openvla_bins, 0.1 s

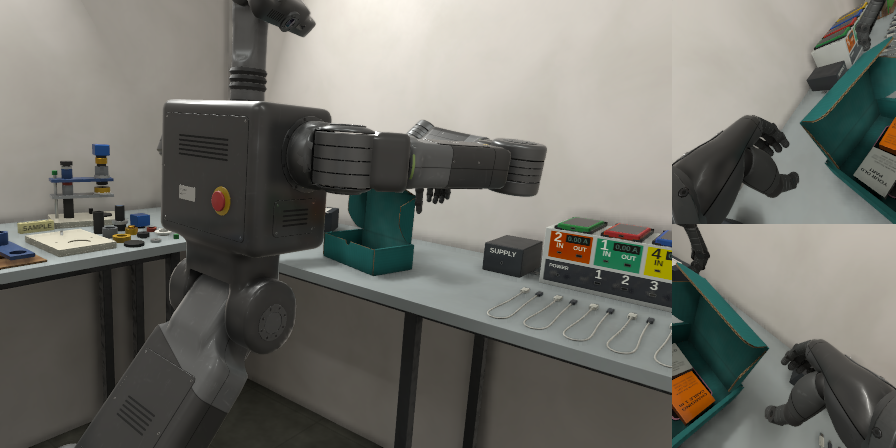R 234 -55 1372, 0 91 42, 52 -36 78, 66, tips 15 6 125, 21 88 125, 4 87 125, -13 88 122, -27 90 109. L 45 -113 1627, 19 97 16, -96 22 -19, 40, tips 15 -19 125, 21 -74 126, 4 -74 126, -13 -74 122, -27 -76 109. Base. Camera 395, 5 -98 -19

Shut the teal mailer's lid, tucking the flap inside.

128 128 131 128 128 128 171 128 130 128 128 125 128 128 126 128 128 126 128 128 126 128 130 128 127 128 128 128 106 128 128 128 128 128 128 128 128 128 128 128 128 128 128 128 128 128 128
